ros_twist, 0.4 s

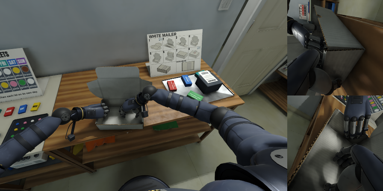R 497 -32 17, 1 0 -100, 30 96 1, 56, tips 15 11 124, 21 82 125, 4 82 125, -13 83 122, -28 85 109. L 551 121 31, 63 -14 -76, 21 98 0, 10, tips 14 -33 124, 22 -59 125, 4 -59 124, -13 -60 122, -28 -61 109. Base. Head -14 50. Camera 123 -19 636, 62 -16 -77, -24 -97 0

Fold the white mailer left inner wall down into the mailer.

right_twist: {linear: {x: 0.000, y: 0.000, z: 0.000}, angular: {x: 0.00, y: 0.00, z: 0.00}}
right_gripper: {position: 0.042}
right_thumb: {thumb_x: 0.003, thumb_y: 0.000, thumb_z: -0.001}
right_index: {index_x: 0.000, index_y: 0.000, index_z: 0.000}
right_middle: {middle_x: -0.002, middle_y: 0.002, middle_z: -0.003}
right_ring: {ring_x: 0.000, ring_y: 0.000, ring_z: 0.000}
right_little: {little_x: 0.000, little_y: 0.000, little_z: 0.000}
left_twist: {linear: {x: 0.023, y: -0.006, z: -0.024}, angular: {x: -0.01, y: -0.07, z: 0.00}}
left_gripper: {position: 0.000}
left_thumb: {thumb_x: 0.008, thumb_y: -0.066, thumb_z: -0.031}
left_index: {index_x: -0.002, index_y: 0.031, index_z: -0.013}
left_middle: {middle_x: 0.001, middle_y: 0.015, middle_z: -0.009}
left_ring: {ring_x: 0.001, ring_y: 0.008, ring_z: -0.002}
left_little: {little_x: 0.000, little_y: 0.004, little_z: 0.000}
cmd_vel: {linear: {x: 0.000, y: 0.000}, angular: {z: 0.002}}
head: {pan: 0.00, tilt: 0.00}
